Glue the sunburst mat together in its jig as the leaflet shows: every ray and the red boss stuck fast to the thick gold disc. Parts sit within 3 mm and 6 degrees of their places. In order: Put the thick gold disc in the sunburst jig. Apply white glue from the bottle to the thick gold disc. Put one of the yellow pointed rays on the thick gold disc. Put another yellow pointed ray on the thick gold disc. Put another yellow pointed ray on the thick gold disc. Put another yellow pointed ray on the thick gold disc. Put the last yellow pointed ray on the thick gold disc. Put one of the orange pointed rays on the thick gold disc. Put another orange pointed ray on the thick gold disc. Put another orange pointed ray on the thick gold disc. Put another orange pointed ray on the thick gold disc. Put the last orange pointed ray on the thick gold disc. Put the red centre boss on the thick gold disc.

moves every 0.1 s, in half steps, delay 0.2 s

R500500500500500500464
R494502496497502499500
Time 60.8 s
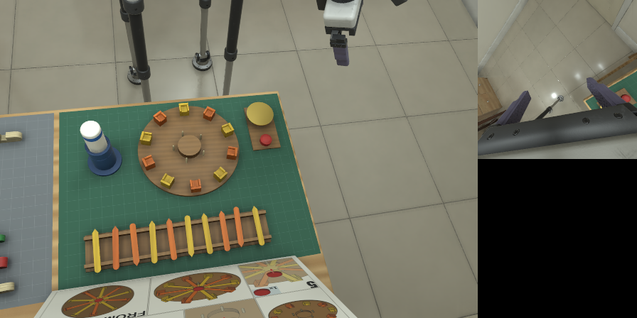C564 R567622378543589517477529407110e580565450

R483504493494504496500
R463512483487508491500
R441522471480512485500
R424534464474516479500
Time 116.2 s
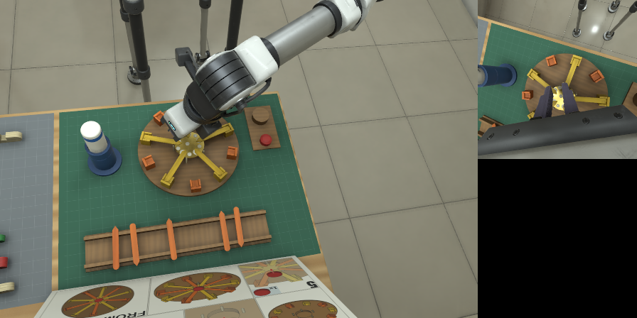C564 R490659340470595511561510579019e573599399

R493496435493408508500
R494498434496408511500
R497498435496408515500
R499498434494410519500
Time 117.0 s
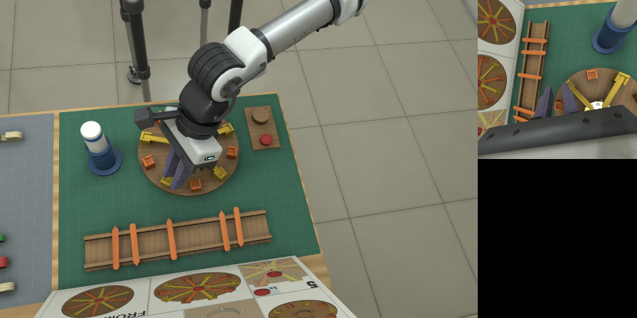C564 R489657312474587459434516574019e571593396

R503502438470412526500e475570463
R504504440466414521500
R502510450468426516500e450564449
R500514464473442509500
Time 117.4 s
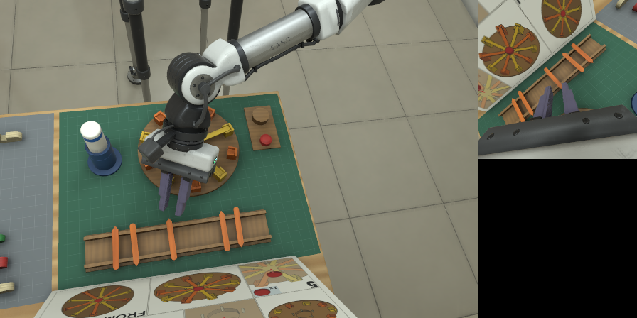C564 R489658299495574433402507516019e566605389

R502514481484466503500
R502514495
R502510499
hold
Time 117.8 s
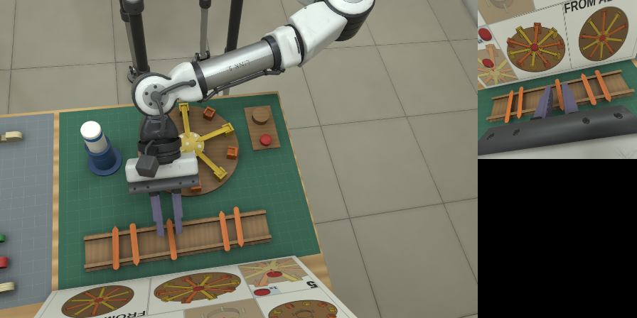C564 R490661292515563424402501481019e559613383

hold
hold
R501522488
R501538479
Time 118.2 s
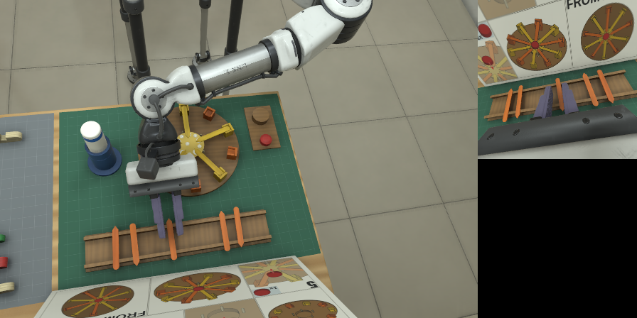C564 R490661292516563424402501481019e559613383

R501534484
R502518495
hold
R500502500
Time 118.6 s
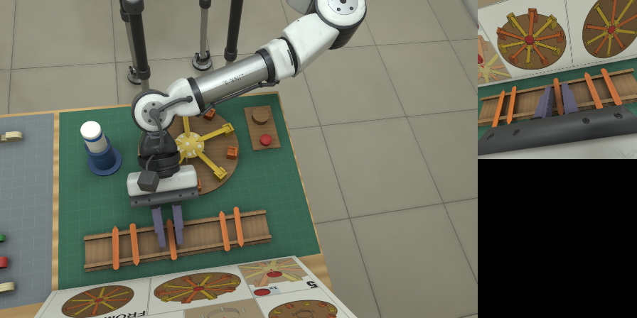C564 R490668289516563424402501481019e557616382

R500500500500498500489
hold
R500500500
hold
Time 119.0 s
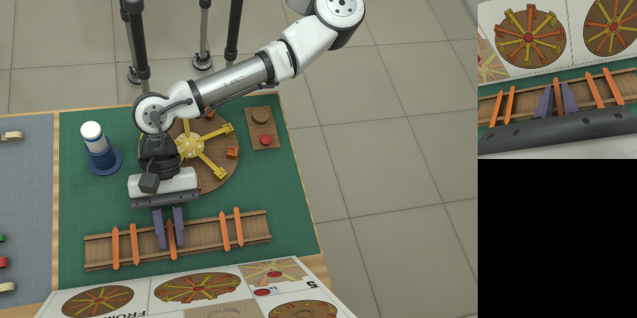C564 R490668290516563424402501480019e557617382

hold
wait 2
R500500500500502500497
hold
hold
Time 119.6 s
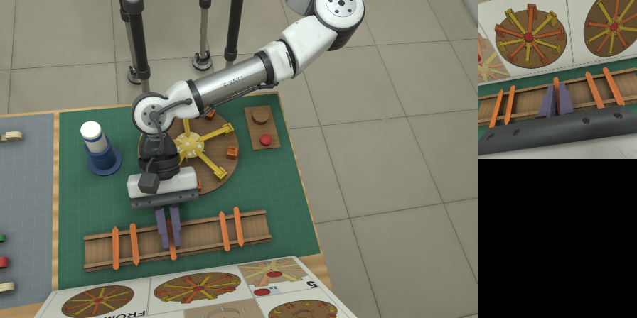C564 R490668289516563424402501480009e557617382

hold
R500484500
R501468506
R508462530
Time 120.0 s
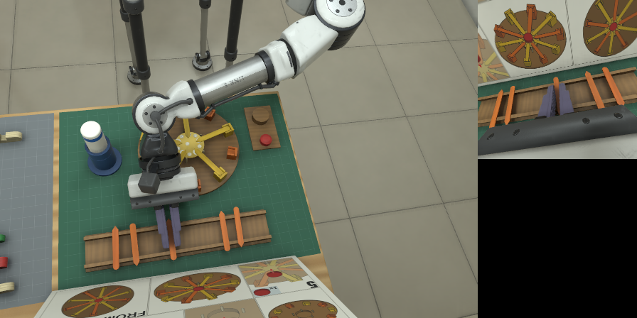C564 R490667289516563424402501481009e557616382

R516464559e534474528
R522472585500502500500e546480544
R522484600e550488553
R523496602500502500500e548496557
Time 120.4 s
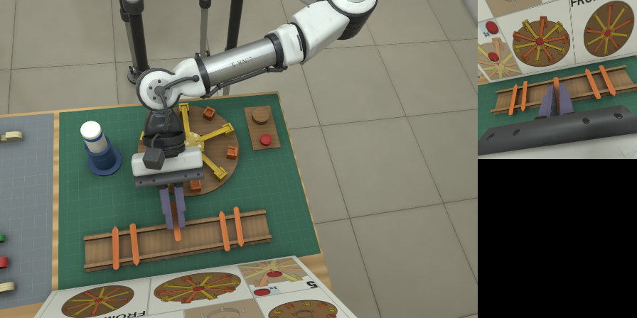C564 R493659301515563424402501481009e564612388

R522506596e545498556
R518516574
R512520548
R504520522
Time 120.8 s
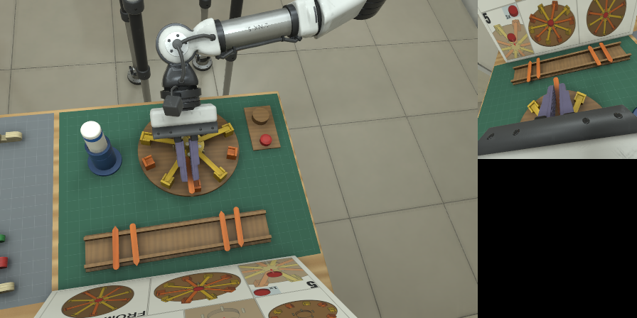C564 R497660321514563424402501482009e573611399

R501514506
R501510502
hold
R500502500
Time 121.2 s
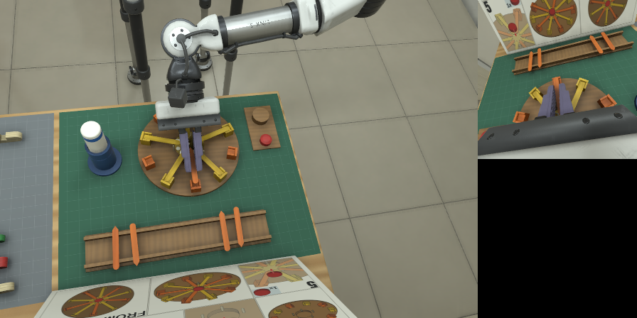C564 R498663324514563424402501482009e574613401

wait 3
R499508498500502500500
R499516498
R502516499
R500510500500500500510
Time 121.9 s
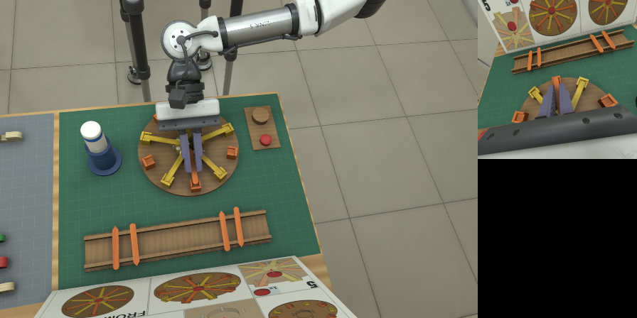C564 R498665323514563424401501483009e574614401

hold
hold
hold
hold
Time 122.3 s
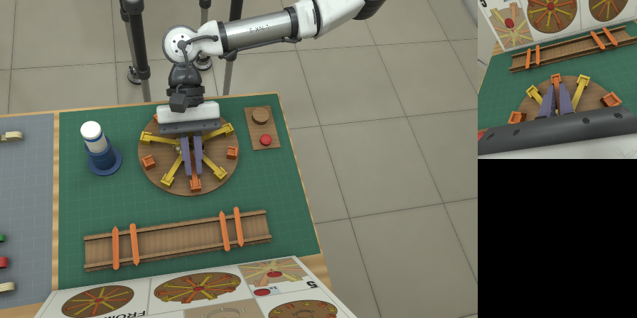C564 R498666323514563424401501483010e574615401

hold
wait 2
R500484500
R503470496
R519462480505500502500
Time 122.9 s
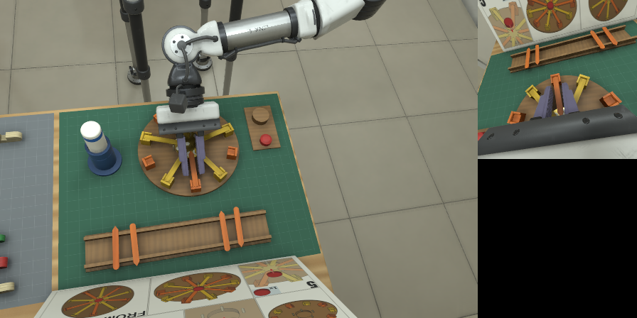C564 R498666323514563424401501483019e574615401

R538464459512502501500e514458515
R556474441516504501500e512454516
R566486430520504504497e508462512
R567496427520504504500e504474505
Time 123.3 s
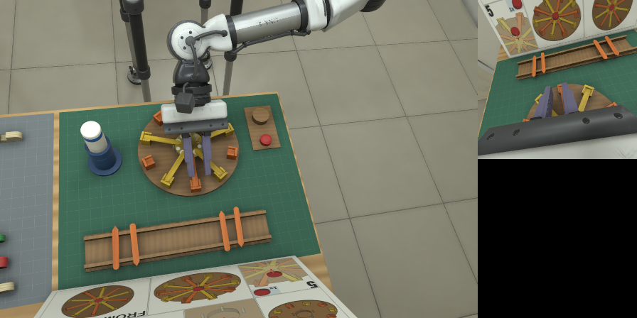C564 R503658317513568427401502484019e576607403

R560504435517504503500
R543512452512502503500
R529518468508502503500
R514518484
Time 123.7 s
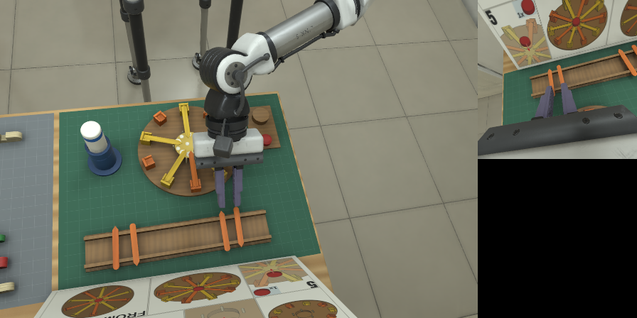C564 R517658303510577437401501486016e576603403

R505516496
hold
R501504502
hold
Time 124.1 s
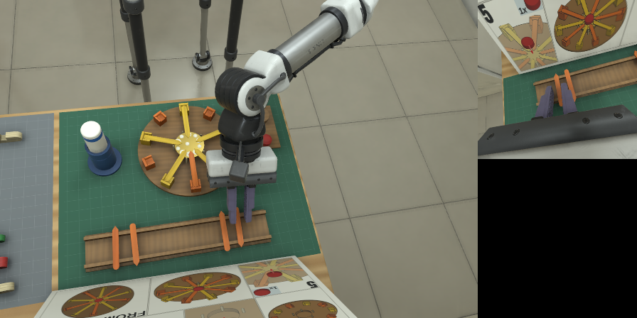C564 R520662300508579439401501487016e576605403

R500502500
hold
hold
R501518493
R501536488
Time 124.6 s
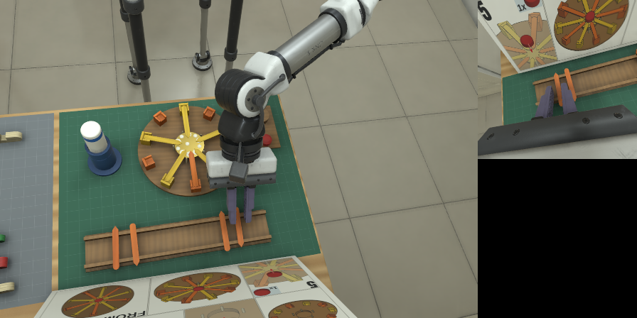C564 R520662300508579439401501487016e576605403

R500534491
R500518496
R499506498
hold
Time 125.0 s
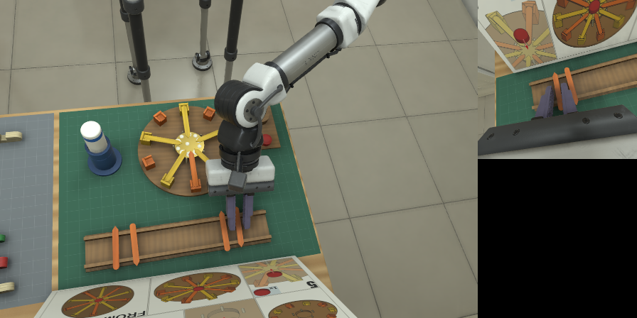C564 R520668298508579439401501487016e575609402

hold
R501500502500500500492
hold
hold
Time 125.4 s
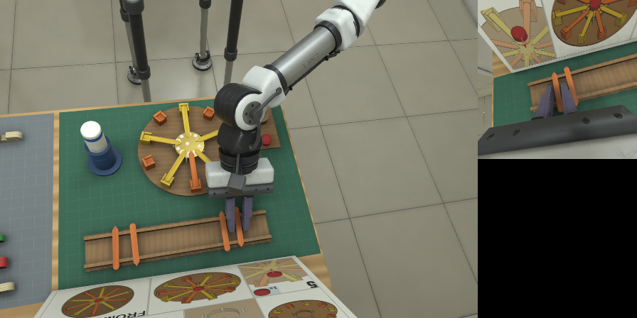C564 R520668298508579439401501487016e575609402

hold
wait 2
R500498500500500500497
hold
hold
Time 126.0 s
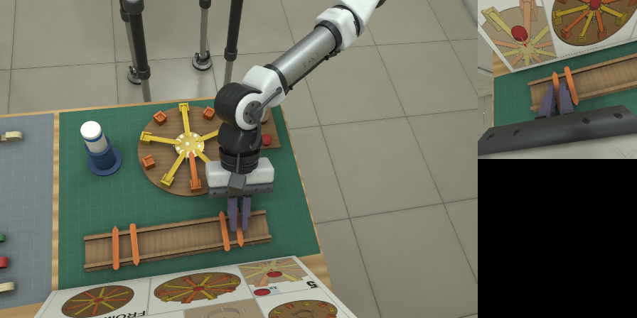C564 R520669298508579439401501487009e575609402

hold
R500486500e498482496
R497470504500498500500e498478496
R482464527500490500500e498478496
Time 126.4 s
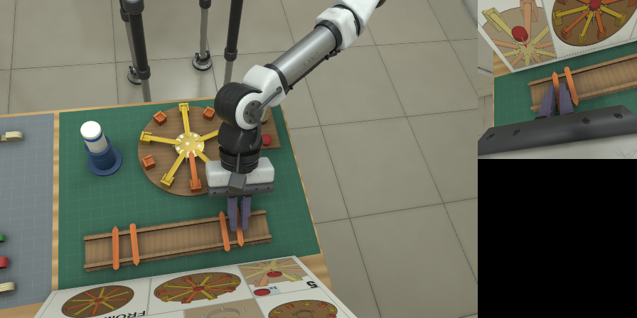C564 R520667298509579439401501487009e575607402

R466468552500480500500e498484492
R449476574500470500500e489490481
R441482584500464500500
R437490591500464500500
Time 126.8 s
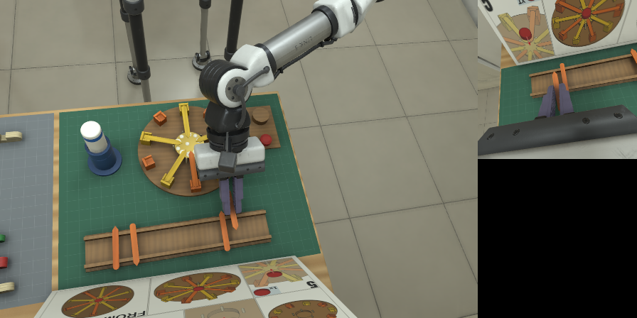C564 R513660308517578440403501474009e574604400

R436496592500464500500
R437500593500462500500e450506440
R437502593502462499500
R437506591502464499500
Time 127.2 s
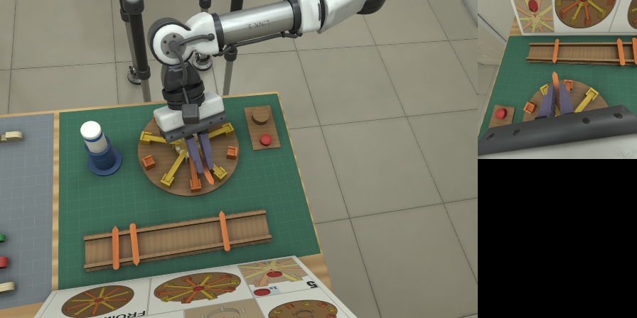C564 R500659328532578446414500449009e567605390

R442510582502468499500
R456514564502474499500
R470518544502482499500
R485518523e459378471
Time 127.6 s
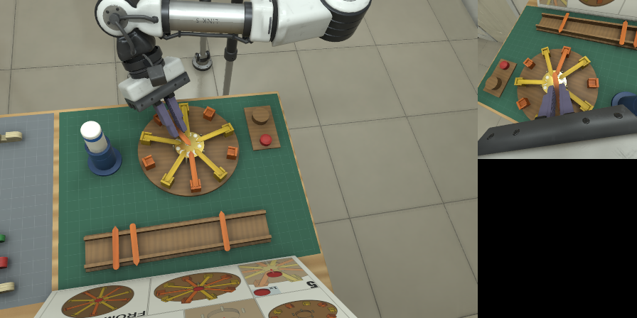C564 R488660345543578455428500431009e553611378

R495514507e464334482
R501506502500498500500e478402495
Re487470500
hold
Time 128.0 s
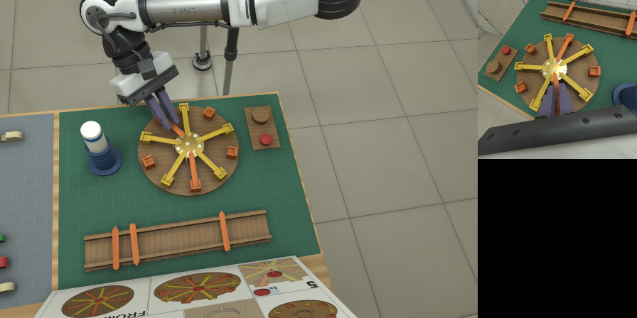C564 R486663348546578457431500428009e546589374

R500500500
hold
hold
R500508500
R499516498
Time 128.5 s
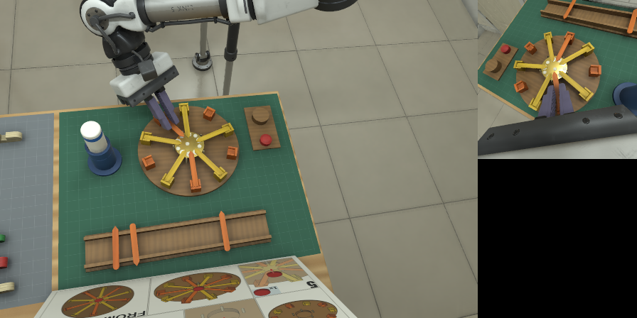C564 R486663348545578457431500428009e546588374

R499516498
R498510501500500500510
hold
hold
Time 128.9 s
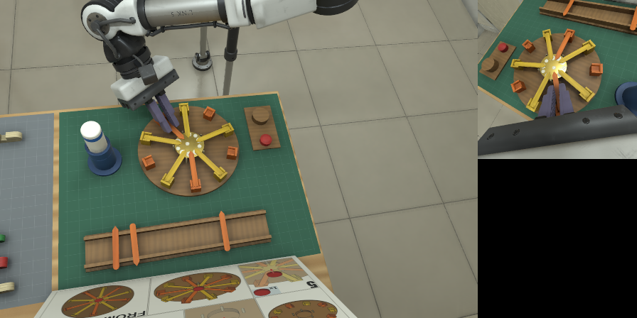C564 R486666347545578457431501428009e545589373

hold
R500500500
hold
hold
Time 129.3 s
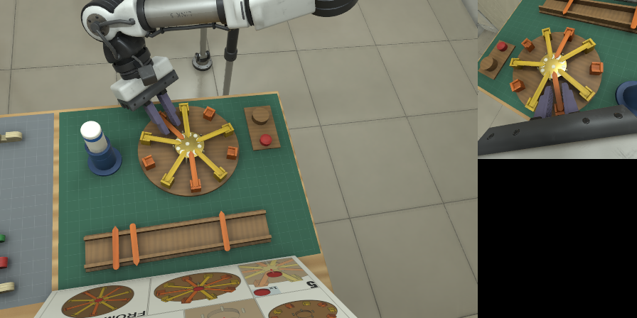C564 R486666348545578457431501428019e545589373

R500484500e497472504
R504470494500502500500e503458510
R518462464500512500500e527460527
R537466431497524499500e549462545
R554476405497534499500e559464558
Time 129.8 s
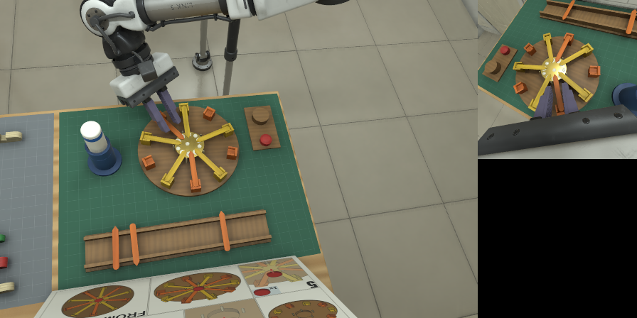C564 R487661344544578455428501430019e547583376

R558484391497540499500
R561490383497542499500
R563496383495542498500
R562502385495542498500e540506541
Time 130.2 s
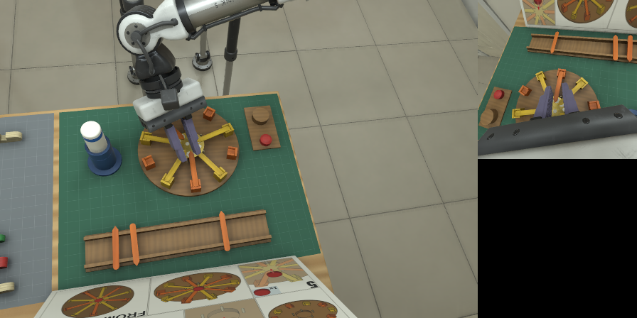C564 R499657322531577444412501452019e559578388

R558508391496540500500e527506529
R546512413497532499500e522516518
R532518442497522499500e512520505
R515518471498512501500e508516503
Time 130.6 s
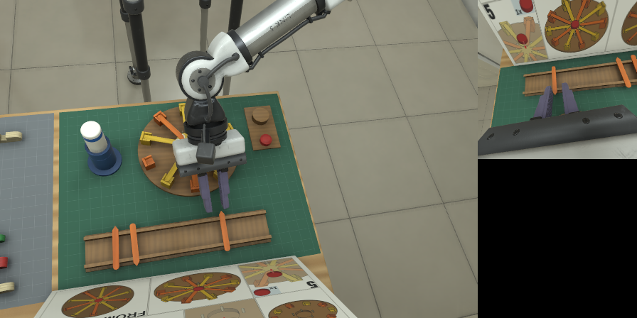C564 R512658300515576436402501478019e566580394

R505514491
R500510500
hold
hold
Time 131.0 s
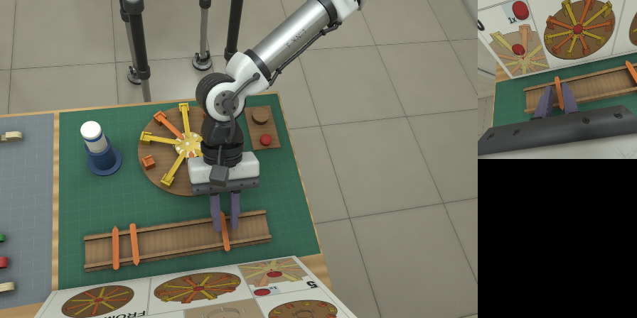C564 R514661296511575435401501483019e567582394

hold
R501520493
R504538485
R503534488
R500518496
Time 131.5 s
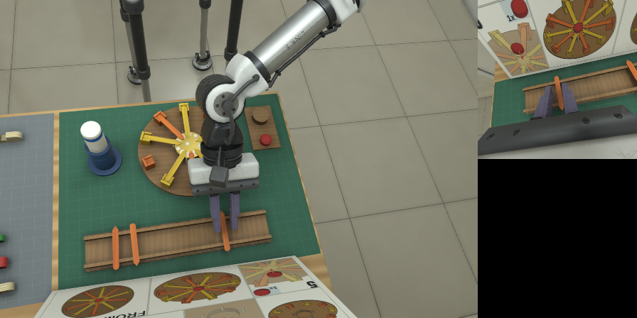C564 R514664295511575435401501483019e566586392

R500506500
hold
R500500500
R498500501500500500489
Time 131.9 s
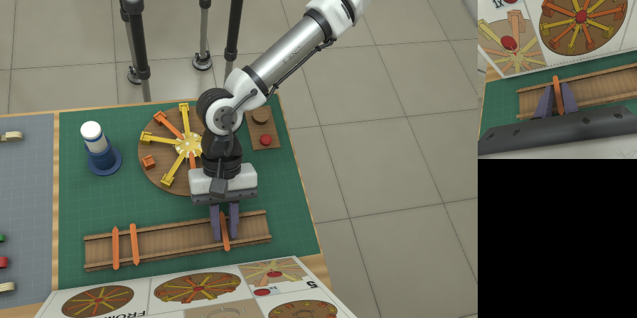C564 R514668294511575435401501483019e566588392

hold
R500500500
hold
hold
hold
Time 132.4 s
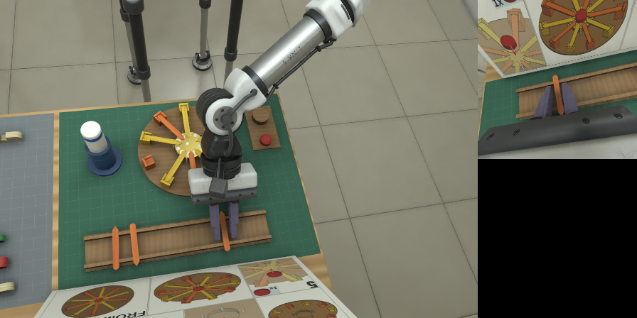C564 R514668294511575435401501483010e566588392

hold
R500500500500500500497
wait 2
R500484500
R500470504500496500500
R498464523499480498500e494472501
R498468546500460500500e485472492
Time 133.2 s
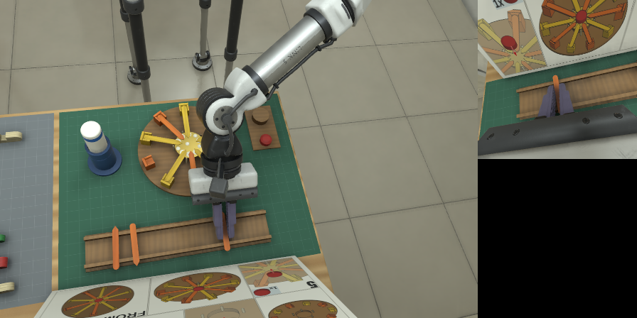C564 R514666294512575435401501483009e566586392

R495474572500438500500e473480477
R495484589500422500500e465492464
R493490599500414500500e458504456
R492496602502412499500e457514454
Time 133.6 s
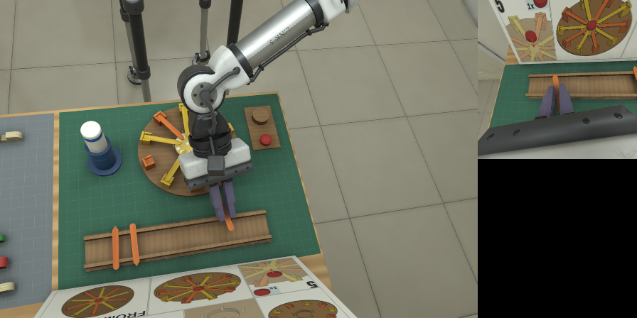C564 R513659306533575442413500450009e561582388

R492502602502414499500e451510455
R491506596502418499500e449496460
R493514577501434497500e456486470
R495518554501454497500e468486480
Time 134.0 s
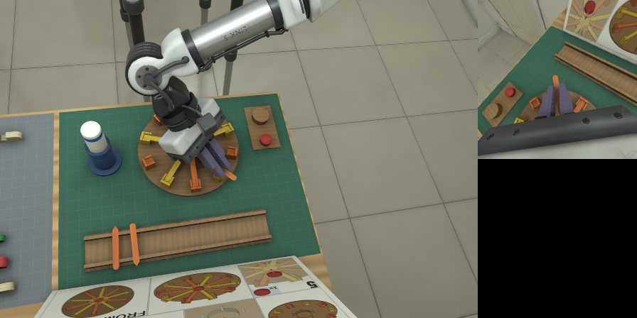C564 R512659327560575472459499409009e552583380

R498518528502476499500e481494489
R498514510
R499510503501498502500
hold
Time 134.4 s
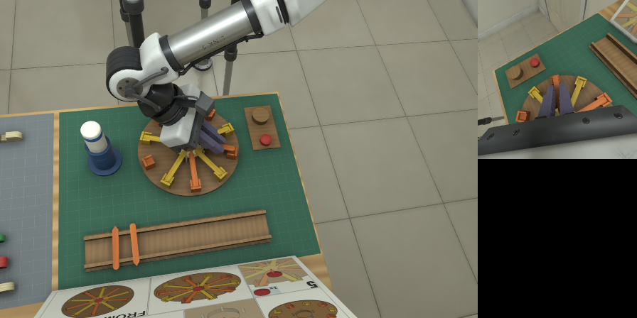C564 R511662337566575490486500401009e548581377

hold
hold
R500510500
R500518500
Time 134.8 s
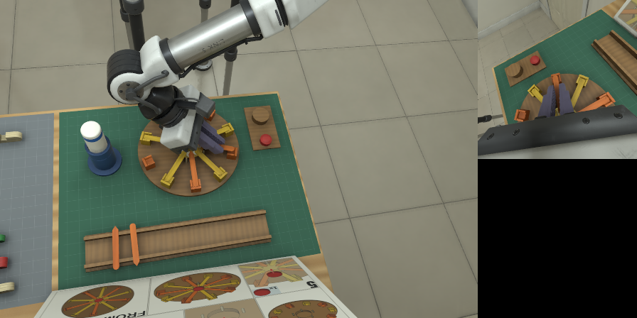C564 R511663337565575491486500401009e548582377

R502516499
R502508499500498500510
hold
R500504500500500500500
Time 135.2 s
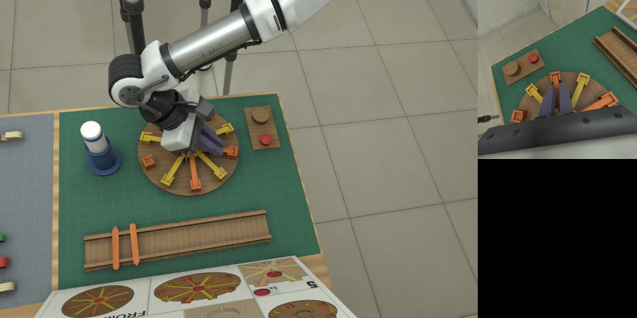C564 R511666337566575491487500401009e548583376

R500502500
hold
hold
hold
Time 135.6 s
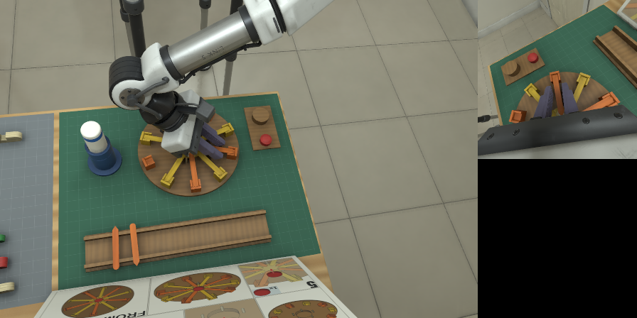C564 R511666337566575491487500401019e548584376

R500484500
R498466496500502500500
R481452476500518500500
R459448453500536500500
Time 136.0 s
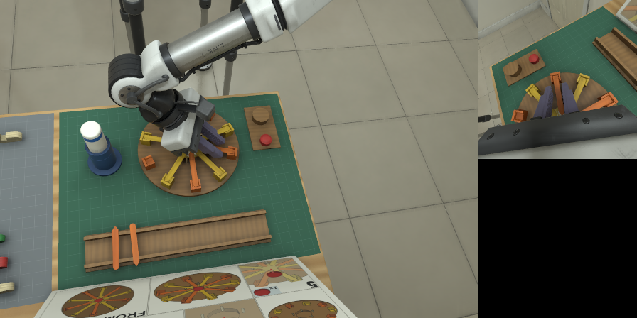C564 R511663336565575491486500401019e548581377

R436454429500552500500
R423470411500564500500
R417482403501572502500
R414490402501574502500
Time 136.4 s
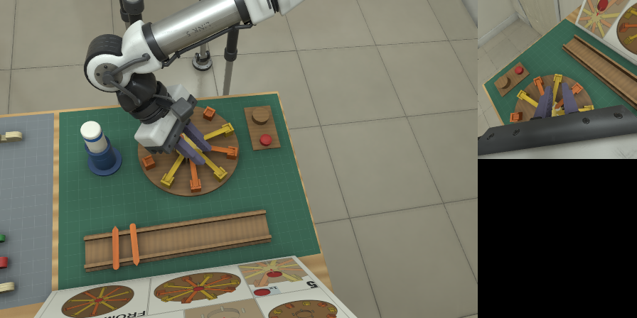C564 R498653322558575469452500412019e542576375

R412498403500574500500
R413506404501572502500
R414516406501570502500
R422524413499566503500e489526486
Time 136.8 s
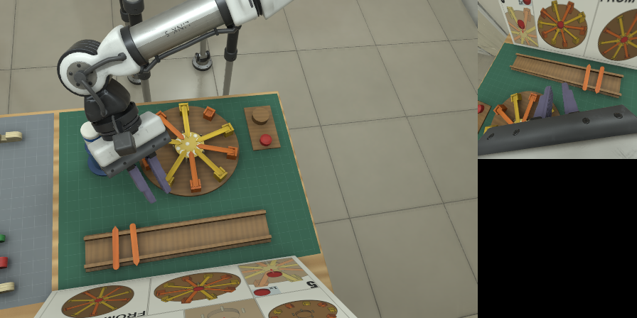C564 R480653302534576445414502449019e537577372

R441534438499550503500
R464536462499530503500
R483530484499514503500
R496520493498506501500
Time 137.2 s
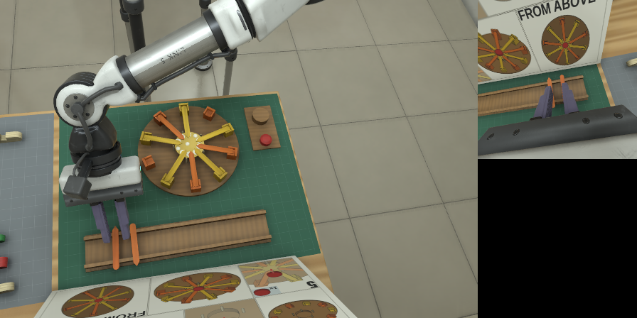C564 R467659288512577437401501483019e534583369

R500510500
R500506500
hold
hold
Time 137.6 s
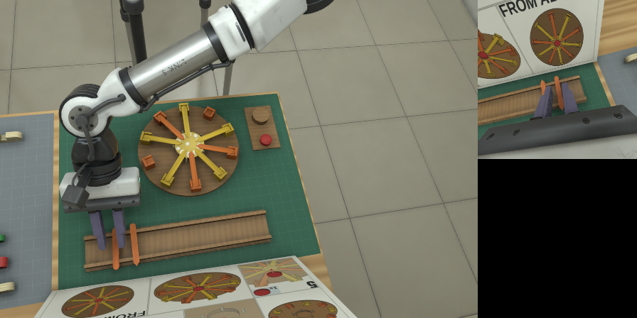C564 R466661287510576436401501486019e534585368

hold
R501518493
R503536488
R502534490
R501518497
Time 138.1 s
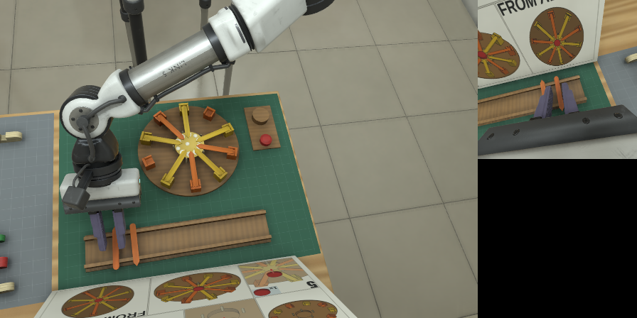C564 R466664286510576436401501486019e534588368

R500504500
hold
R500502500500500500489
hold
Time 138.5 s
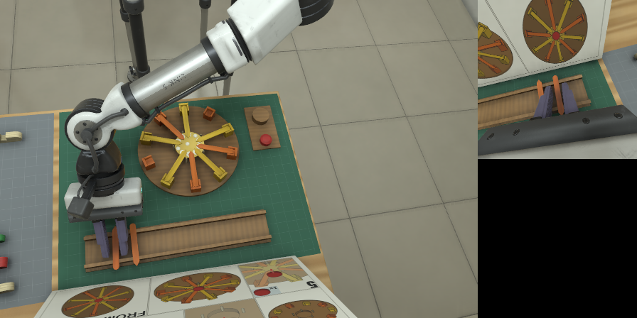C564 R466668285510576436401501486019e533589367

hold
hold
hold
hold
